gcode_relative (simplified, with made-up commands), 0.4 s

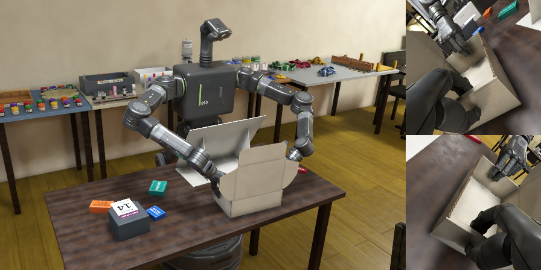R 491 -186 54, 1 1 -100, 11 99 1, 12, tips 15 41 122, 23 68 124, 6 69 123, -10 41 58, -21 40 53. L 512 59 50, 3 -29 -96, 1 96 -29, 5, tips 15 -44 122, 23 -64 125, 6 -65 124, -10 -43 56, -22 -41 51. Base. Camera 1576 -886 885, -80 45 -40, 48 88 3

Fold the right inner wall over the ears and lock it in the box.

T1 G91 G1 X-0.2 Y-2.8 Z2.1 A10.9 B-1.0 C-0.2 S0.5
T1 M100 (ring) 0.1 1.0 -1.4
T1 M100 (little) -0.4 1.1 -0.8
T2 G91 G1 X0.0 Y0.0 Z0.0 A0.0 B0.0 C0.0 S0.0
